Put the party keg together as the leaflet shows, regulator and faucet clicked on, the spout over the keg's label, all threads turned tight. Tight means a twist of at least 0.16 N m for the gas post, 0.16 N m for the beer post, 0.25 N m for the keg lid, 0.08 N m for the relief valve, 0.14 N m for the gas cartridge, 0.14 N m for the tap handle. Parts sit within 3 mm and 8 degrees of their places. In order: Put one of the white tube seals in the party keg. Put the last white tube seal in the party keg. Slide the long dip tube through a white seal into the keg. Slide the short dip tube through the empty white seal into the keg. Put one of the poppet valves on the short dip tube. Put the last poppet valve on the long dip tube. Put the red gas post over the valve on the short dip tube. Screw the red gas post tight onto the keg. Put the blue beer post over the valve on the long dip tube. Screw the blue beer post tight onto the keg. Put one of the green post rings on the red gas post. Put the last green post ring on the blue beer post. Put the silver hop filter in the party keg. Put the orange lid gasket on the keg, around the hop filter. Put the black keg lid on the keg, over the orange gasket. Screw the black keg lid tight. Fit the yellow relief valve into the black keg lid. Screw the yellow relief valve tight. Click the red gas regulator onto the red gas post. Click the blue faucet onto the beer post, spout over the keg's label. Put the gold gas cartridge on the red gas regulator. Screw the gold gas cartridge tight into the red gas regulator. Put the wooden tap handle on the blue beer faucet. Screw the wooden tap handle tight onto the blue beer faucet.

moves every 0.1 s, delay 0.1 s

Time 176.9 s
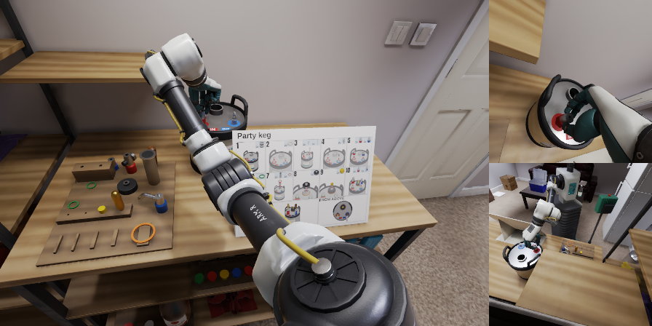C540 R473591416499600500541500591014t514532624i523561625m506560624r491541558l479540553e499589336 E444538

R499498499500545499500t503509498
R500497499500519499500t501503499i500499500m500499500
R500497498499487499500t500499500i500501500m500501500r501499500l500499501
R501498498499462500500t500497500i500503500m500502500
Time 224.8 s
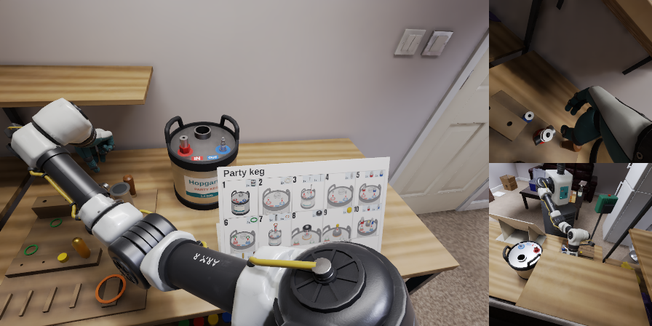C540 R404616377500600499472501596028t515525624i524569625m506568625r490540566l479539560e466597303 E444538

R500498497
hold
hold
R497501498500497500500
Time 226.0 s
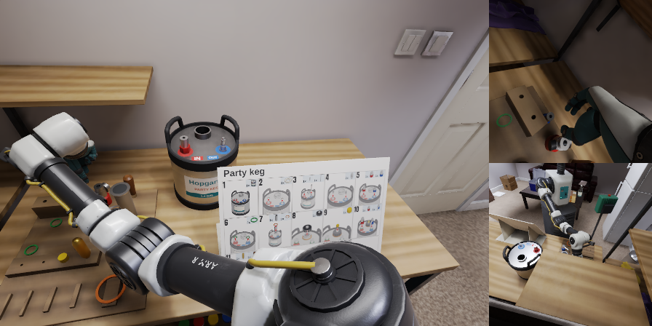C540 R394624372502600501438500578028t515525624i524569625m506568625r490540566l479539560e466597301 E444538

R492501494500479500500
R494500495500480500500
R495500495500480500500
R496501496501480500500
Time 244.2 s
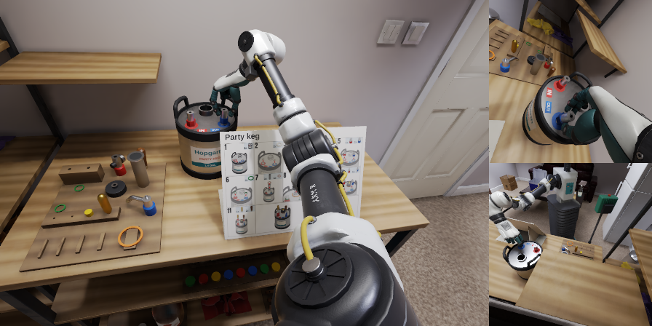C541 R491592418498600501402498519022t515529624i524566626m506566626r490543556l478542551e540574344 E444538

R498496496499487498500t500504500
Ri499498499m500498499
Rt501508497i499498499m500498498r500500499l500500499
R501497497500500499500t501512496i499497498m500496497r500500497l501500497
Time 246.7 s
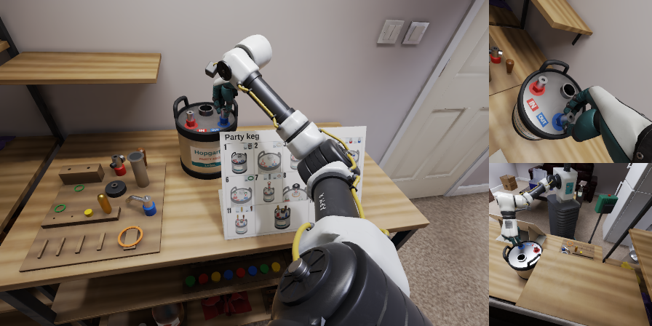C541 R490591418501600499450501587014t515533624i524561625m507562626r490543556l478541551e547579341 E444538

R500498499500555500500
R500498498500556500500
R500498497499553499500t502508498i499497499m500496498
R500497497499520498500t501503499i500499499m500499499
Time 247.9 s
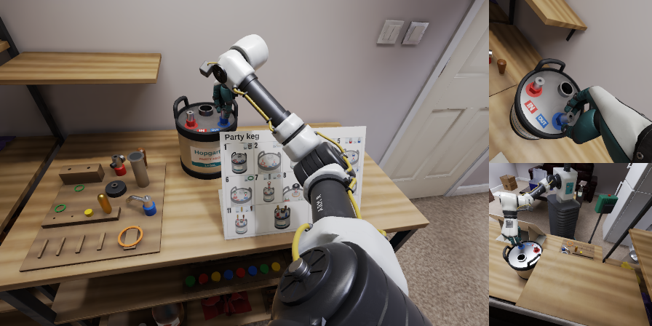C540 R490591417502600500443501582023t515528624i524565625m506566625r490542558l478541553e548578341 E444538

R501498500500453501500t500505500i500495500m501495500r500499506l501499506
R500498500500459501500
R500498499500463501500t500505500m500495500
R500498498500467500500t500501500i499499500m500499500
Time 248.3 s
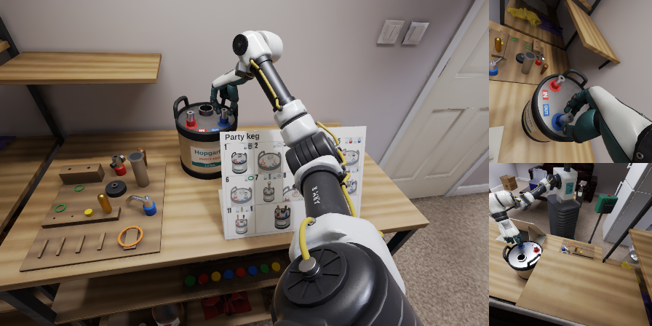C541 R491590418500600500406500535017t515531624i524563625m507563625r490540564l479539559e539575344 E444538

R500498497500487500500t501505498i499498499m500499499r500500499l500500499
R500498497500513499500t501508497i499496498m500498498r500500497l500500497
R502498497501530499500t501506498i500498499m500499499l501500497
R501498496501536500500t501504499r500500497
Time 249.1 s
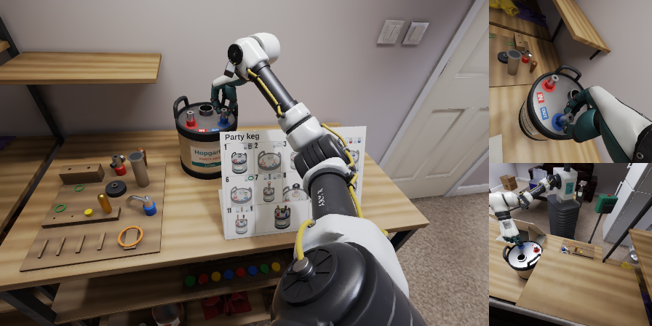C541 R490590418501600499423501564015t515532624i524561625m507563625r491540561l479539555e548576342 E444538

R499498498500555500500t502507498i499496499m499494498
R500498499500554501500r500501498l500501498
R500498499500553500500r500501498l500501498
R500498498500555499500
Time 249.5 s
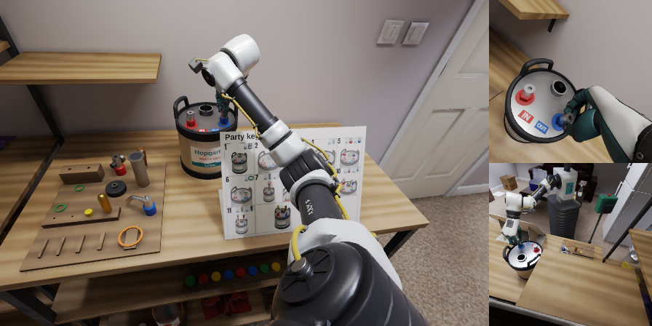C541 R490590418500600500490500600014t515532624i524561625m506561625r490541558l479540553e531588340 E444538

R500498497500554499500t501507498i499497499m500497499
R500498497500524499500t500503500i500499500m500499500
R501498497500483499500t500499500i500501500m500501500r500500501l500499501
R502498498500453499500t500497500i500503500m500502500
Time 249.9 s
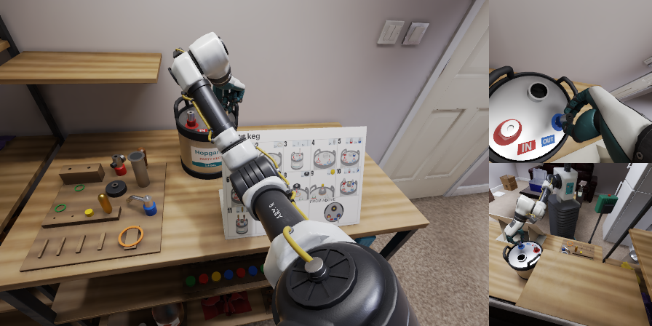C541 R491590418500600500538500592014t515532624i524561625m506562625r490541557l479541552e518590339 E444538

R502498498499444500500t500497500m500503500
R500498498499443500500
R499498497499444501500
R498498497499445501500
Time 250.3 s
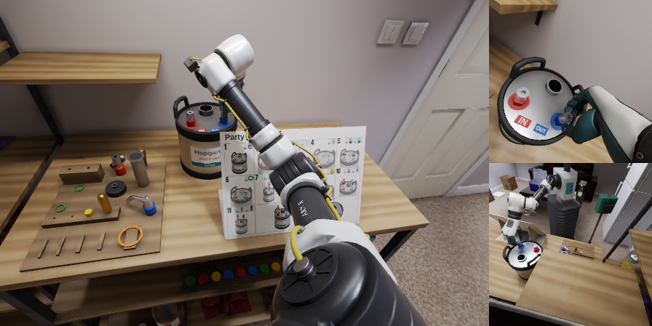C540 R491591418501600500478500598020t515529624i524564625m506564625r490541558l478540553e538585341 E444538

R499497498499447501500
R500497500500449502500
R501497500500453502500t500505500i500496500m501500500r500499508l501499507
R501497499500458501500
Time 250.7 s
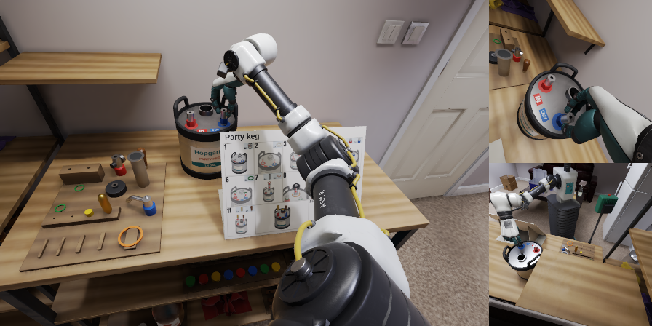C540 R490591418501600499421502561021t515529624i524564625m506565625r490541558l478540553e547576342 E444538

R500498499500462501500t500505500i500496500
R500498498500466500500t500502500i499500500m500499500
R499498497500485500500t500506498i499497499m500497499r500501499l500501498
R500498497501510499500t500509497i499496498m499495498r500500497l501500497
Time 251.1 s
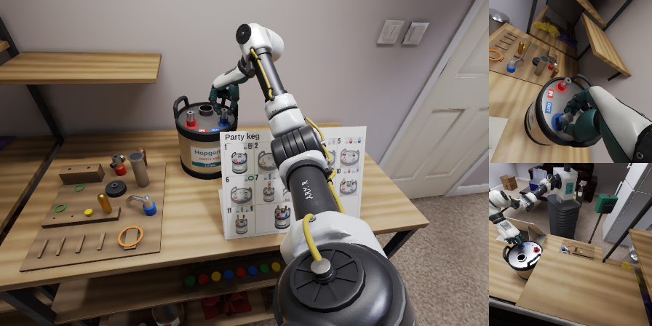C541 R491591418500600499401500513017t516532625i524563626m507565625r490540566l479539560e531572346 E444538

R501498498501529499500
R501498497501537500500t501510497i500496499m500496499r500500497l501500497
R500498497501542500500i499495499r500500497
R499498497501545500500t502506498i499496499m500498499l500500498
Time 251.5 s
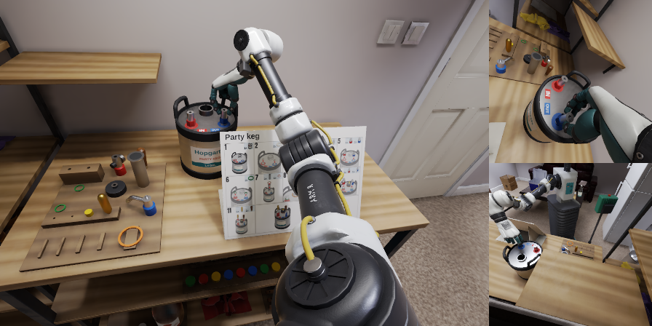C541 R491591418501600500407501538014t514533624i524562625m506562624r490540563l479539556e540575344 E444538

R499498497500549501500t502505499m500497499r500500497l500500498
R499498498500552501500t502506499l500501498
R499498498500555501500t503508498i499495499m500496499r500501497l500501498
R499498499500555500500
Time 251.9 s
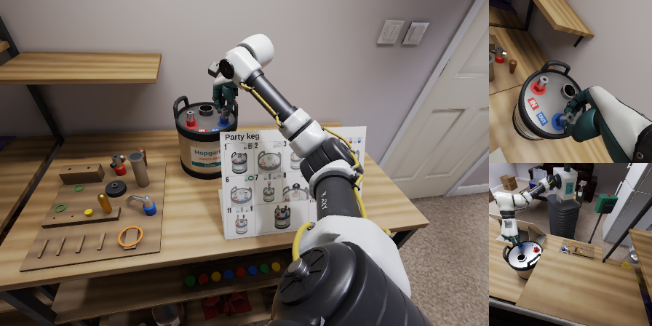C540 R490591418501600500447500585014t514533624i524562625m506563625r491540559l479539554e549578341 E444538

R499498499500554500500l500501498
R500499498500555499500r499501499
R500499498500555499500i499496499
R500498497500528499500t501504499i500498500m500499500l500500501
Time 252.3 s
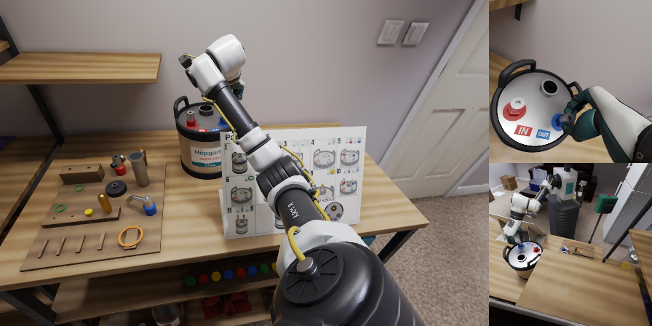C540 R490591418499600500515500599014t515532624i524561625m506562624r490541557l479541551e524590340 E444538

R500498498499487499500t500499500i500501500m500501500r501499501l500499501
R502499498499456499500t500497500i500502500m500502500
R502498498500445499500t500496500i500503500m500503500
R501498497500444500500
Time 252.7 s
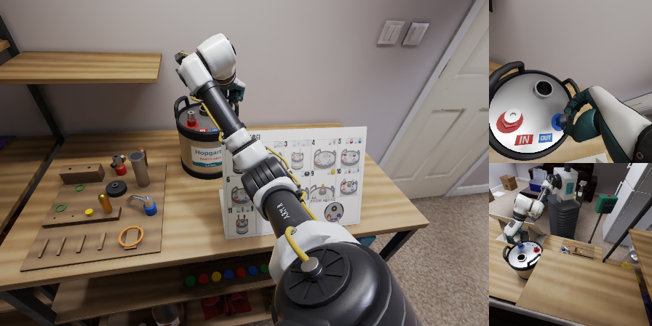C540 R491591418500600500517500599017t516531624i524563626m506563625r491541558l478540552e524590340 E444538

R499497497499444501500m500501500
R499497497499444501500r500500502l501500502
R499497498499446501500t500499500
R500497500499449502500
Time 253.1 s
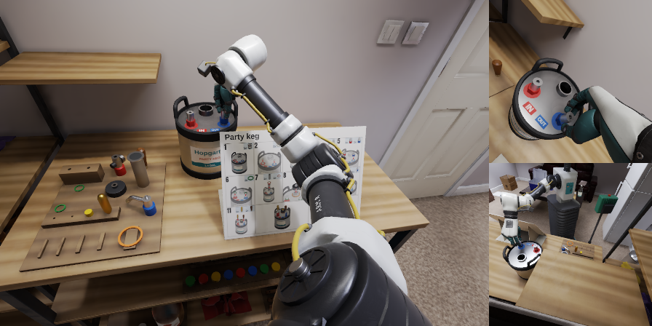C540 R490591417502600500447501585021t515529624i524565626m506565625r491540558l478540553e548579341 E444538

R500497500499453502500t500505500i500494499m500501500r499500507l500499506
R500498500500457501500t500505500
R500498499501461501500i500495500
R500498498500464500500t500500499i499499500m500499500
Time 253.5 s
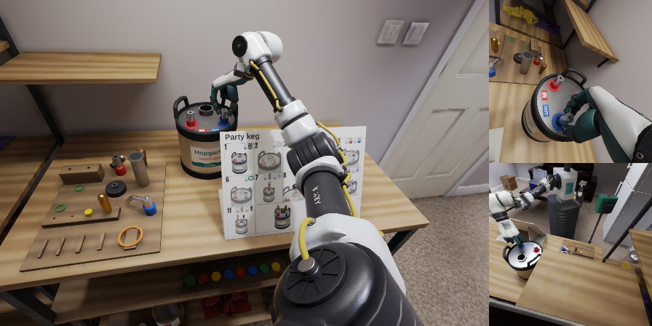C541 R491591418501600499407501537018t515531624i524562625m506566625r490540565l479539558e540575344 E444538

R500498497500474500500t500505498i499498499m500497499r500500499l500500499
R499498496500486500500t500507498i499496498m500496499r500500497l501500497
R501498497t500508498
Rt500508498r500500497l501501497
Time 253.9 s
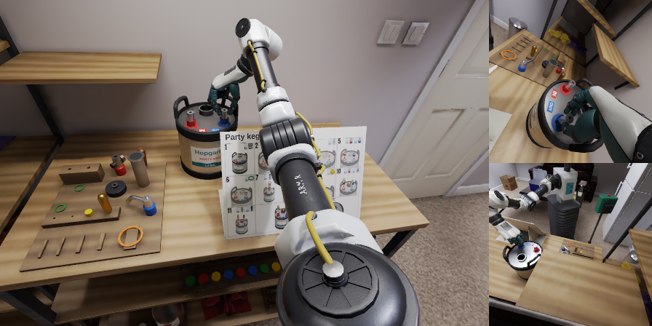C541 R491591418500600499400500502016t516531624i523561625m506564624r490540565l479539558e526569347 E444538

Rt500505499r500500497l501500497
hold
Rr500500497l500500498
R500499498t501506499l500501498
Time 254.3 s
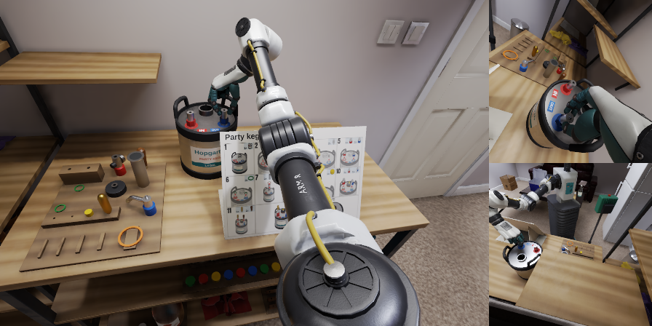C541 R491591418500600499400500502015t515532624i524561625m506563624r490540560l479539554e526569347 E444538

Rr500501498
Rt500505499l500501499
hold
Rt500507498r499501499
Ri499496499m500499500l500501499
R500499498501504500500t501509497m500498499r500501498
R500499498501515500500i499495499r500501498l500501499
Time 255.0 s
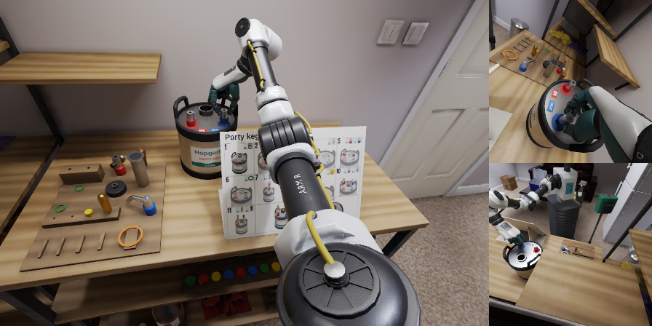C540 R490591418500600499400500502015t516532624i524561625m506563624r490541558l479541552e525568347 E444538

R500499498500527500500
R500498498500533500500m500499500r500501499l500500499
R500498498500537500500
R500498498500542500500
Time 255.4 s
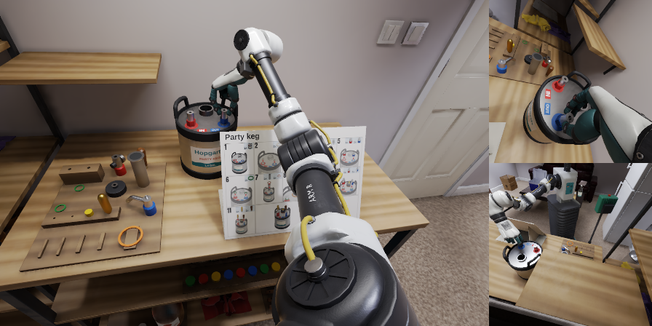C540 R490591418501600500406501535014t516532624i524561625m506562624r490542556l478542551e537575345 E444538

R499499497501547500500
R499499498501551500500
R499499498500553500500
R499499499500554501500
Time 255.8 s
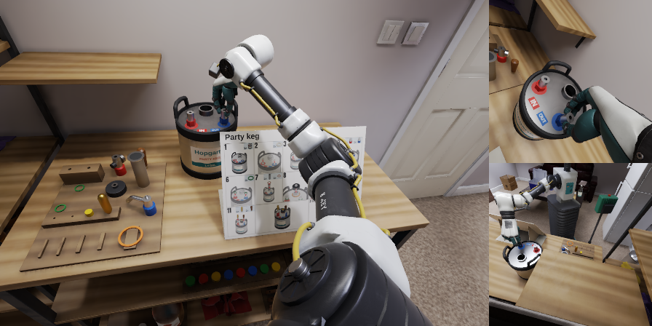C540 R490591418501600500445500583014t515533624i524561625m506563624r490543556l478541551e549577341 E444538

R499499499500555500500
R500499499500556500500
R500499499499556499500
R500499498500548499500t501506498i499498499
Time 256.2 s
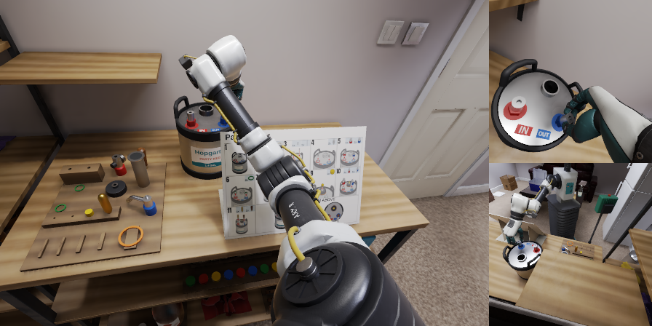C540 R490591418499600500513500599014t515532624i524560625m506563624r490543556l478541551e529589340 E444538

R500499498500512499500t500502500i500499500m500499500
R502499498500473499500t500498500i500502500m500501500
R503499498499449499500t500497500i500503500m500502500
R502498497499443499500
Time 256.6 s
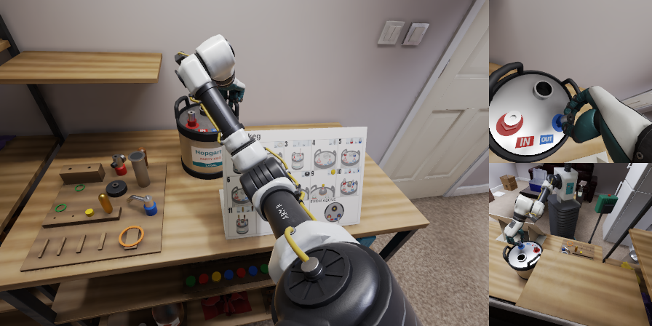C540 R491591418500600500519500598017t516530624i524561625m506563624r490543556l478541551e520590339 E444538

R500498497499443500500m500501500
R498498497499444501500m500499500
R498498497499445502500
R499497498499448502500i500499500
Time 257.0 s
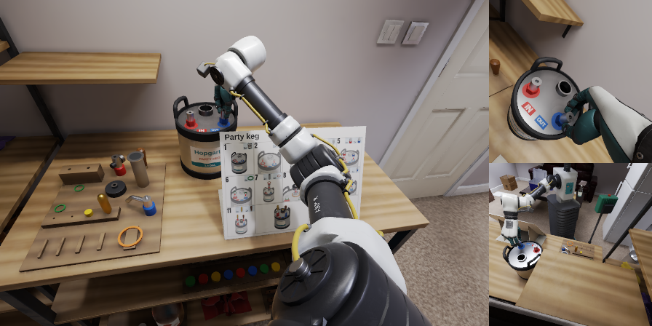C540 R490592418502600499441501581019t515530623i523564625m506564625r490543556l478541551e548578341 E444538

R501496499500450502500t500500501i500498500m500499501r500498505l500499504
R500497500500454501500t500502501i500496500m500496501r500497510l501498509
R500498499500460501500t500503501i500496500r500498509l501498508
R499498498500463501500t500504500i500500499m500496500
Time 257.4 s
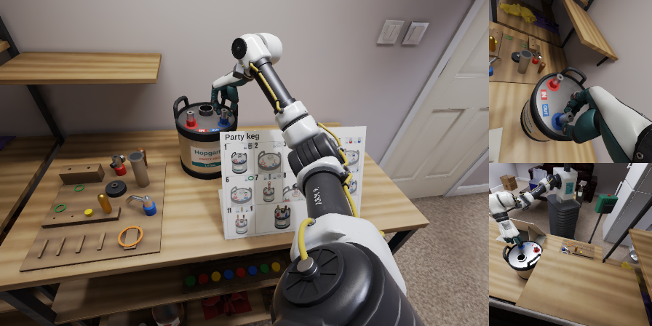C541 R491591418501600500408501539017t515530624i524563626m506562626r490540563l479540557e543576343 E444538

R500498497500469500500t500503499i500498499m500499499
R500498497500491500500t500506498i499496499m500498498r500500498l500500499
R500498497500514499500t501509497i499494499m500496498r500500497l500500497
R502498497501530499500t501509497i499497499m500498499l501500497
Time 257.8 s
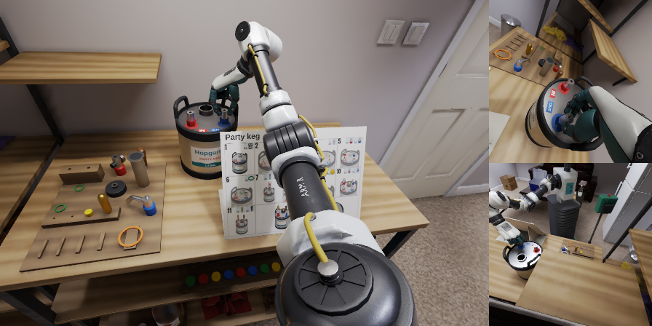C541 R491591418500600499401500512015t515531624i524561625m506560625r490540565l479539559e529571346 E444538

R501497497501536500500t501509498i499496499m500497499r500500497
R500498497501542500500m500496499r500500497l501501498
R499498497501546501500i499494498l500500498
R499498497501549500500r500500497l500500498
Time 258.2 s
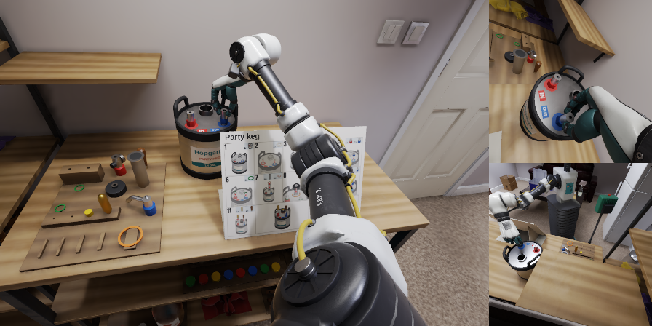C541 R490591418501600500419501558014t514532624i523561625m507561625r490540561l479540556e545576343 E444538

R499498497500552501500m499495498l500500498
R499498498500554500500t503508498i499495499r500501497l500501498
R499498498500555500500
R499498498500557500500
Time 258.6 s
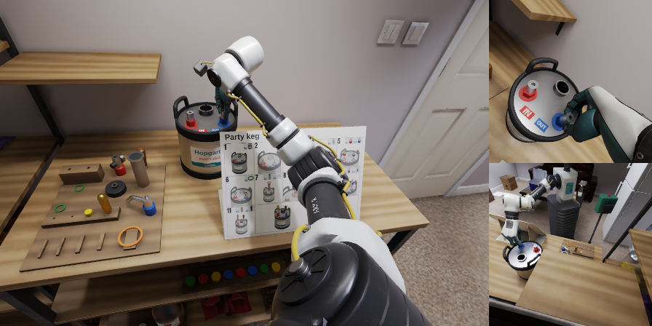C541 R490591418500600500473500596014t514532624i523561625m506561625r490540558l479540553e544582341 E444538

R499498498500557500500t502509497r499501498l500501498
R499498497500553499500t502508498i500496499m500497499r500501499l500501499
R499498497500519498500t501503500i500499500m500499500l501500500
R500498498499480499500t500499500i500501500m500501500r500499501l500499501
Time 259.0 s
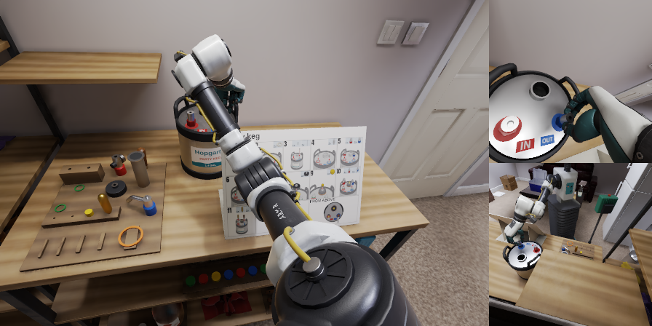C540 R491591418499600500542500591014t514532624i524561625m506561625r490542557l478541552e516590339 E444538

R502498498499452499500t500496500i500503500m500502500r500499501
R502498498499445500500t500496500i500504500m500504500
R500498497500444500500
R498498497499444501500t500499500i500502500
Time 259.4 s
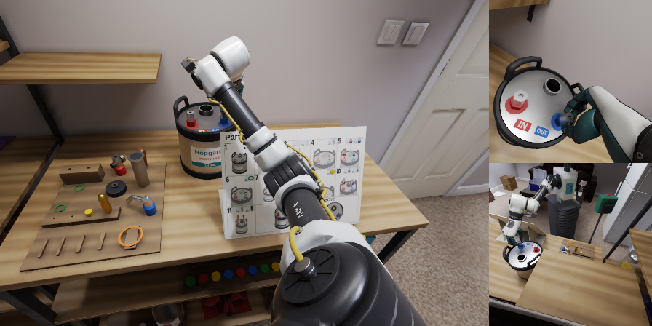C540 R491592418501600500486500599021t515528624i524564626m506564625r490541558l478540552e532588340 E444538

R498497497499445501500r500500503l501499504
R500497499499447502500r500499504
R501497500500449502500l500500503
R501497501500453502500t500506500i500494500m501495500r500500506l500500504
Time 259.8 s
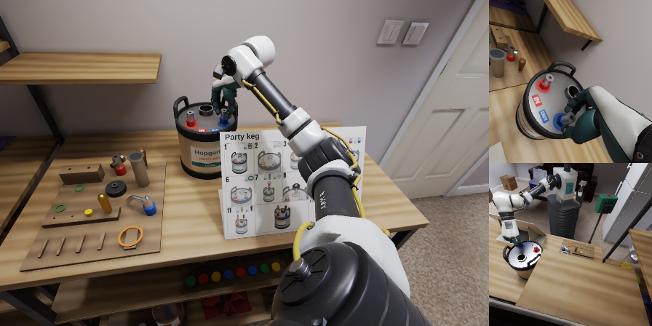C540 R490592418501600499425501566022t515528624i524565626m506565626r491540561l479539556e549577342 E444538

R500497499500459501500t500505500
R499498498500464500500t500505500m500495500
R500498498500467500500t501502499i500498499m500499499
R500498497500486500500t501507498i499497498m500498498r499500498l500500499
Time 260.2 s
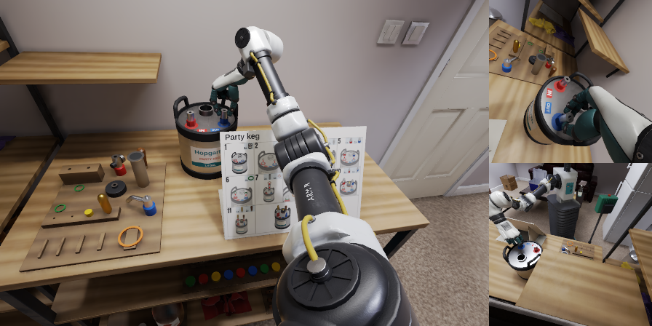C541 R491591418500600500402500518015t515531625i524562626m506561626r491540566l479539559e535574345 E444538

R500498497501510500500t500510497i499495498m500498498r500500497l501500497
R502498497501528499500i499497499
R501498497501535500500t500511497i499496499m500497499r500500497
R500498497500540500500t502509497i499495499r500500497l501500498
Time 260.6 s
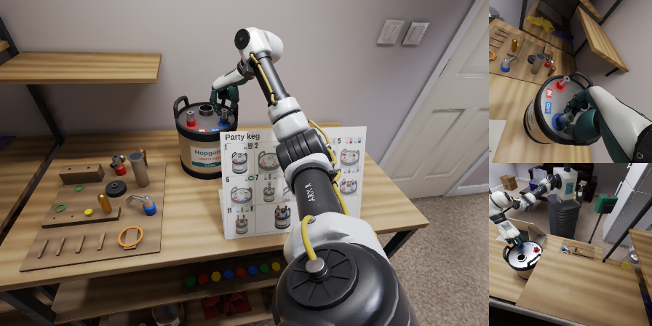C541 R491591418501600500405501531014t514533624i524561625m506561625r490540563l479539557e536574345 E444538

R499498497500545500500m500495499l500500498
R499498497500549500500r500500497l500500498
R499498498501552500500l500500498
R499498498501554500500r500501497l500501498
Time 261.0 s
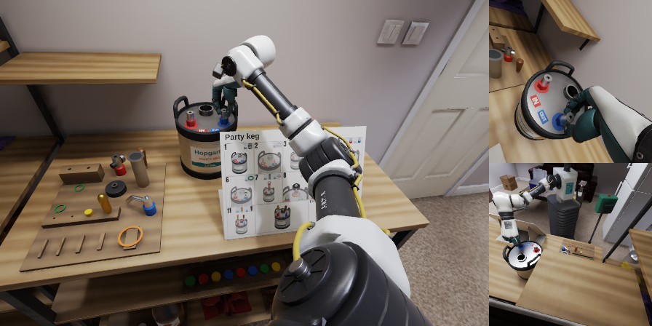C541 R490591418501600500439501579013t514533624i524561626m507562625r491540560l479539554e549577341 E444538

R499498498500555500500
R499498498500555500500
R499499498500557500500r499501498l500501498
R499498498500557499500t503509498m499497499r499501499l500501499
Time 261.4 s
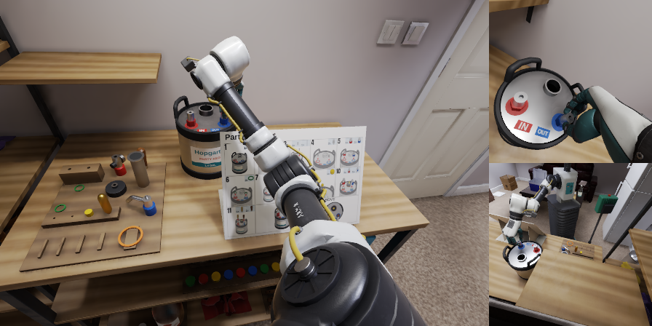C540 R490591418500600500506500600014t514532624i524560625m507561625r491541558l479540553e532589340 E444538

R499498497499528499500t501504499i500499499m500499499
R500498498499487499500t500499500i500501500m500501500r501499501l500499501
R502499498500455499500t500497500i500503500m501502500l500499501
R502498498500445500500t500496500i500504500m500503500
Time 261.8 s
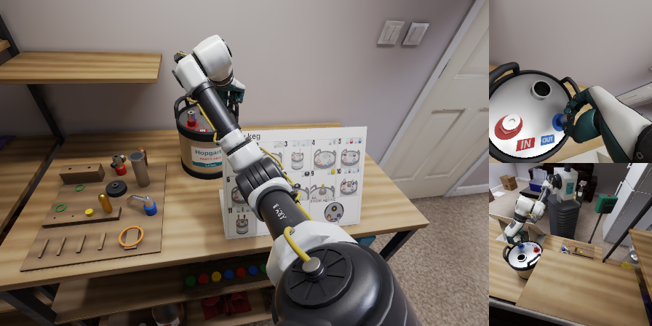C540 R491592418500600500525500597016t514530624i524561625m506562625r490541557l478541552e517590339 E444538

R500498497499444500500i500503500m500503500
R499497497499444500500t500499500i500503500m500503500r500500501l501500501
R498497497499444501500r499499502l501498503
R499497498499447502500m500501500r499501505l501499505
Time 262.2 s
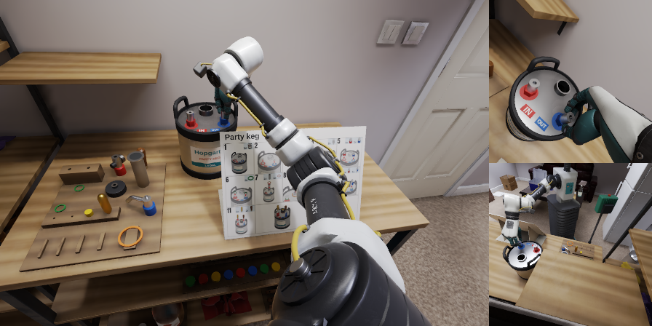C541 R490592418502600500454501589022t514528624i524565625m507565625r491540558l479540553e544583341 E444538

R501497500499449502500t501500500r499500504
R501497500500452501500t501504500i500495500m500495500r500501506l500500505
R500498500500458501500r500500504l500500503
R499498499500463501500i500495500m500495500
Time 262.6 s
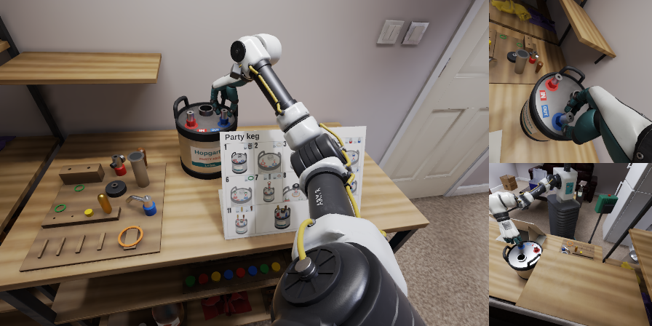C541 R491592418501600500407501537017t515530624i524563625m507563626r490540565l479539559e540575344 E444538

R500498498500466500500t500503501i500496500m500497500
R500498497500473500500t500502499i499498499m500499499
R500498496500485500500t500507498i499496498m500497498r500500498l500500498
Rt501510497i499496498m499496498r500500497l501500497
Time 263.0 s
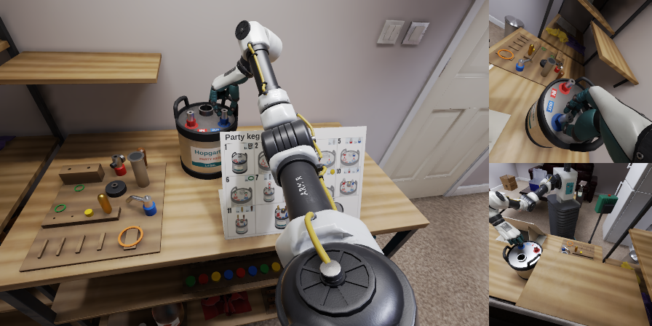C541 R490592418500600499400500504016t515530625i524561625m507561625r490540566l479539560e527570346 E444538

Rm499497499
Rm500496499r500500497l501501497
Ri499495499r500500497
Rl500500498
